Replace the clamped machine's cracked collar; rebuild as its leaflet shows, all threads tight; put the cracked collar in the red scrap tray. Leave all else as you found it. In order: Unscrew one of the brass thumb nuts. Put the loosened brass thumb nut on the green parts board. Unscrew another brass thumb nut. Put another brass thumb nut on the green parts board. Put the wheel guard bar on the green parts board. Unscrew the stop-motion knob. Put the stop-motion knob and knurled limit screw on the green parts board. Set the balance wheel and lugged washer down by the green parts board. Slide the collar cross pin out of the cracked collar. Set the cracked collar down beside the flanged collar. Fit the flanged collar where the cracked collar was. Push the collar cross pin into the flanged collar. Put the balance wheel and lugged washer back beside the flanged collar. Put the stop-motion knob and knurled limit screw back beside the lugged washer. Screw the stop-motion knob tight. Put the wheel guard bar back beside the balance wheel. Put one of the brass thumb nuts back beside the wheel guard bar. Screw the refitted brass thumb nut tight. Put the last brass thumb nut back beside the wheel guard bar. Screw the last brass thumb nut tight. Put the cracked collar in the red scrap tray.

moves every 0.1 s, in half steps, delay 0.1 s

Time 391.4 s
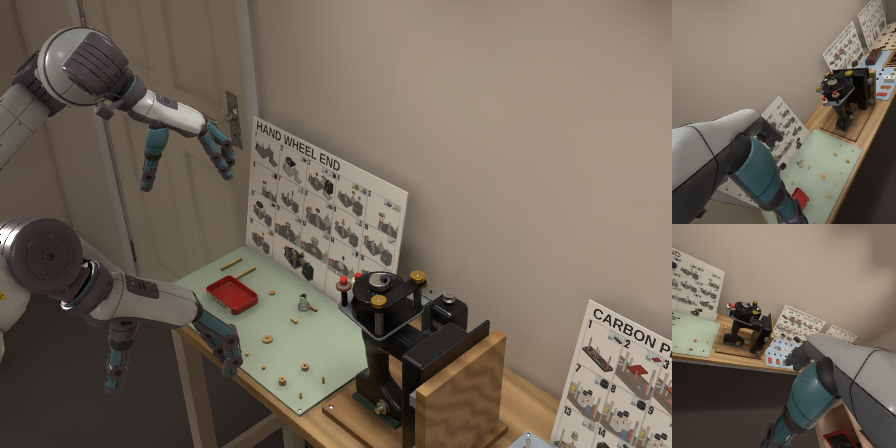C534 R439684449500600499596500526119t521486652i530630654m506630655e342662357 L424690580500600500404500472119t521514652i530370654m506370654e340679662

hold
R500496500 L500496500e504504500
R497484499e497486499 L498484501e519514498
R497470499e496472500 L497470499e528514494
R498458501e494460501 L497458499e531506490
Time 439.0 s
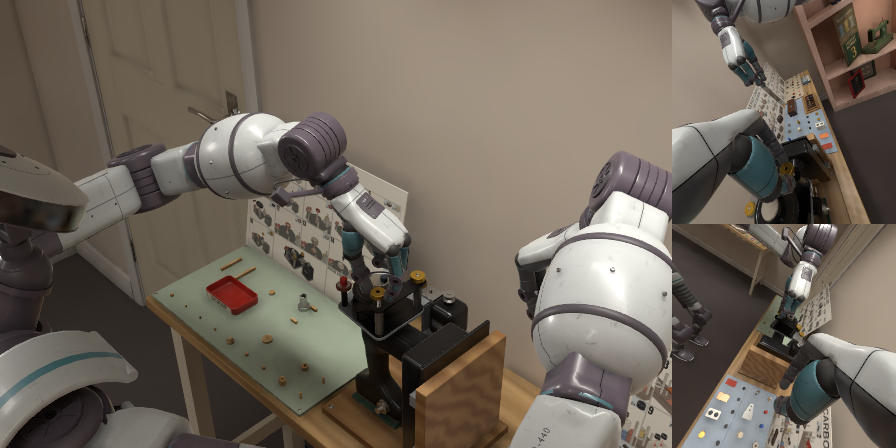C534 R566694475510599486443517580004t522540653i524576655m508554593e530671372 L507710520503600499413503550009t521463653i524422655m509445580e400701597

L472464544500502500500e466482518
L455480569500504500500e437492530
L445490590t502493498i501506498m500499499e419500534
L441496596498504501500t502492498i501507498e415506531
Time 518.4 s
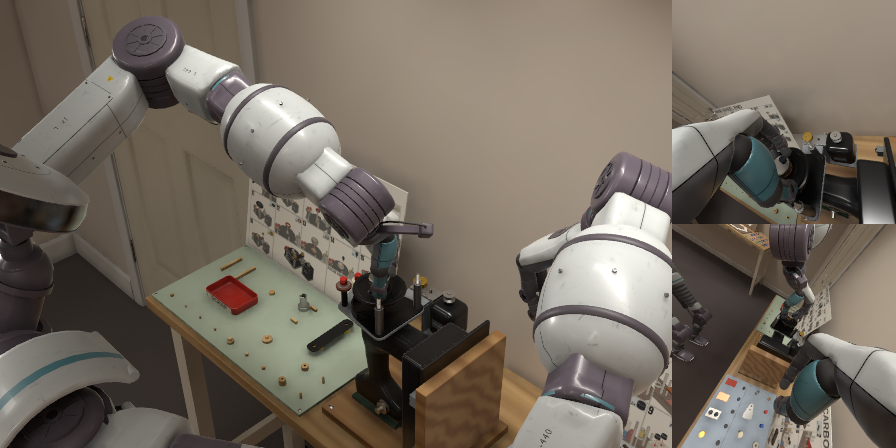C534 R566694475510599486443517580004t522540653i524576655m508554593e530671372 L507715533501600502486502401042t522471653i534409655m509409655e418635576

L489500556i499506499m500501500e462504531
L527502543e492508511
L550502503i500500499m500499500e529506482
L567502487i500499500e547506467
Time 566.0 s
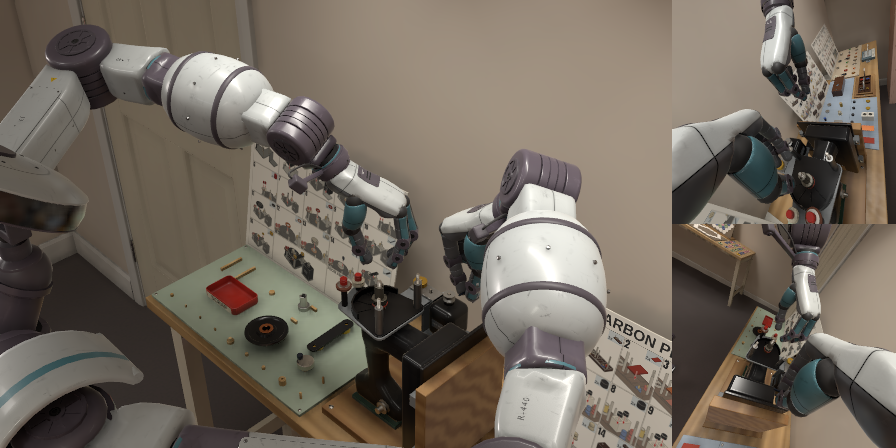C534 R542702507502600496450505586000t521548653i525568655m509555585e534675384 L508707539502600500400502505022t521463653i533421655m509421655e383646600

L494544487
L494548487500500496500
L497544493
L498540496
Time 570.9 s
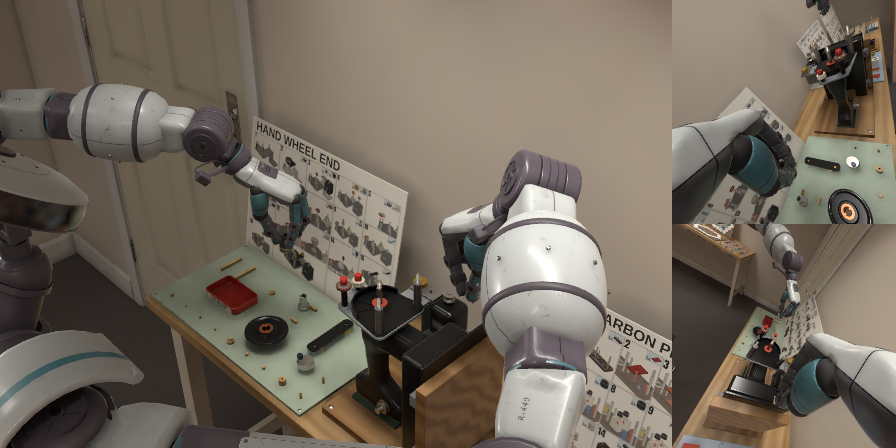C534 R542702507502600496450505586000t521548653i525568655m509555585e534675384 L462739597505600500400505505003t521455653i534431656m509432654e322671608

L474608534e484538499
L477600535e490534498
L478598533e493530499
L478592528t503486496i497510496m500504499e500528500
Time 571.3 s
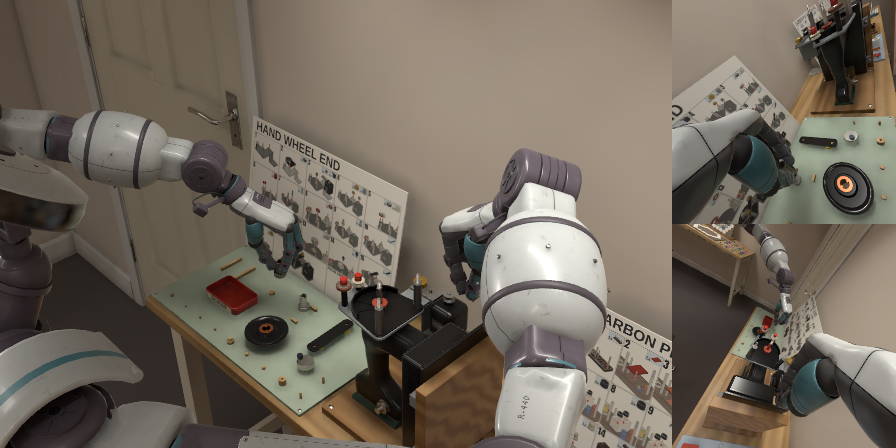C534 R542702507502600496450505586000t521548653i525568655m509555585e534674384 L457760604505600500400505505003t521455653i534431656m509432654e319678608

L484578523
L487570519
L491558513
L493550508
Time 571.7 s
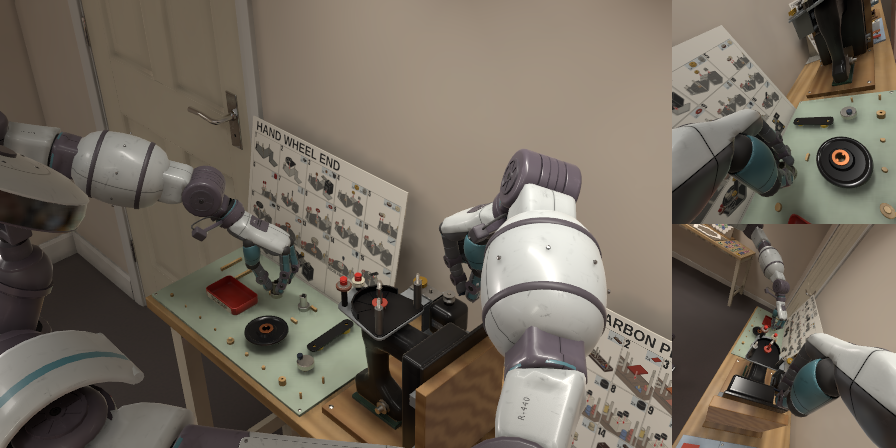C534 R542702507502600496450505586000t521548653i525568655m509555585e534675384 L454777609505600500400505505004t521455653i534430655m509432655e319684608

L499536503
L500526500
hold
L499504498
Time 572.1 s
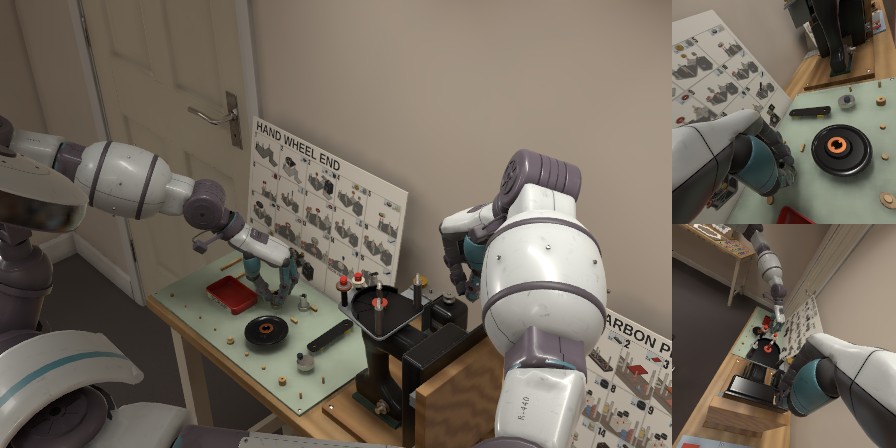C534 R542702507502600496450505586000t521548653i525568655m509555585e534675384 L453784610505600500400505505004t521455653i534430655m509432655e320687608

hold
L500500500
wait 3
L500502500
L500504500
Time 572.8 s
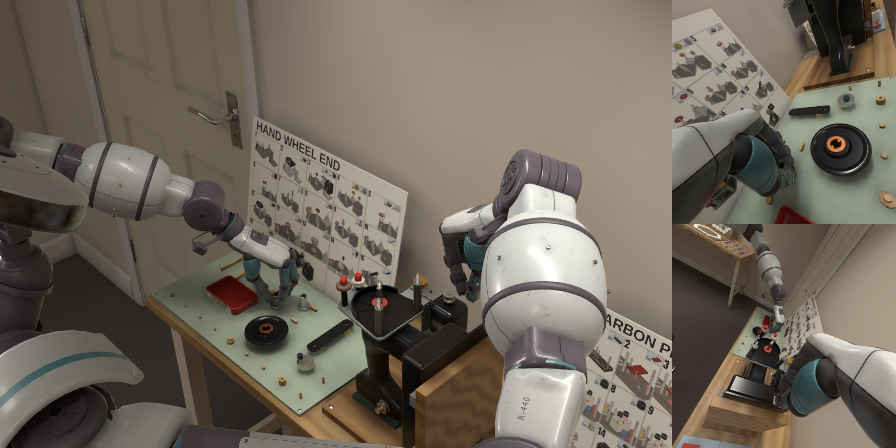C534 R542702507502600496450505586000t521548653i525568655m509555585e534675384 L453784610505600500400505505004t521455653i534430655m509432655e320687608

L500508500e503496501
L501510502e503496501
L503508501
L500510500
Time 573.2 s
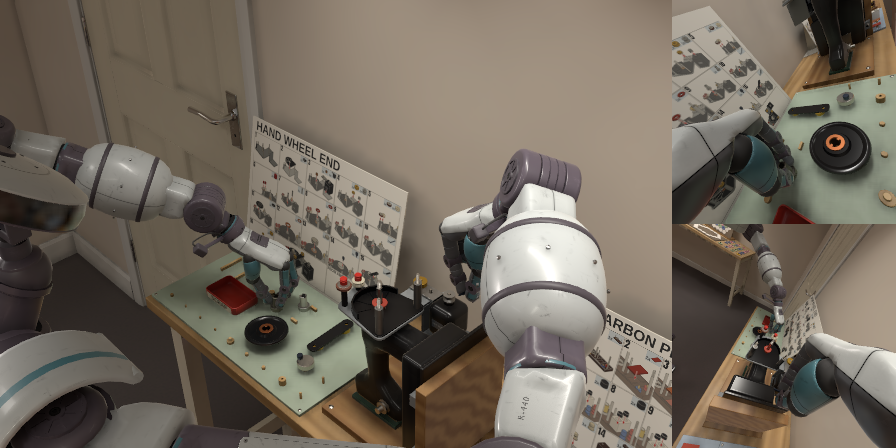C534 R542702507502600496450505586000t521548653i525568655m509555585e534675384 L453785610505600500400505505004t521455653i534430655m509432655e321687608

L500510500
L500500500
hold
L500500500
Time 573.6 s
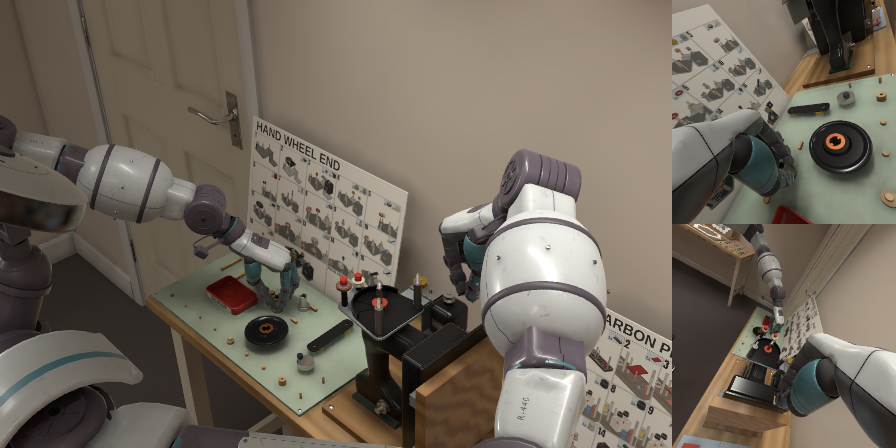C534 R542702507502600496450505586000t521548653i525568655m509555585e534675384 L453786610505600500400505505003t521455653i534430655m509432654e321687608

hold
hold
hold
Lt502488496i498509497m500503499
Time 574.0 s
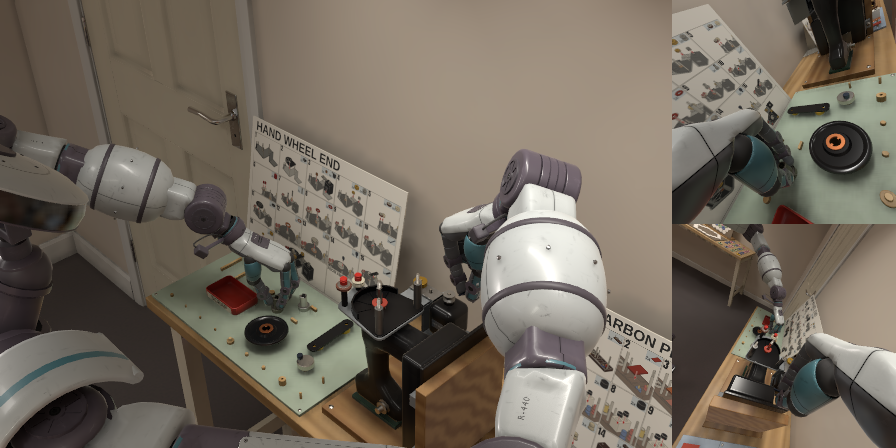C534 R542702507502600496450505586000t521548653i525568655m509555585e534675384 L453786610505600500400505505004t521455653i534430655m509432654e321687608

Lt501495499i499504499m500501500
Lt500501500i500499500m500499500
hold
Lt500501500
